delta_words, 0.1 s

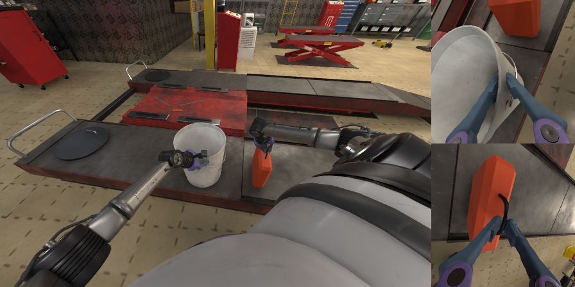R 282 595 520, 44 88 16, 89 -42 -16, 7. L -52 565 423, 52 70 49, 45 25 -85, 4. Camera 860, 0 72 69, 100 0 0

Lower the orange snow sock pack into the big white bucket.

R right 1 up 29 away 1 tipaway 0 close 6 L right 0 tipaway 0 close 4
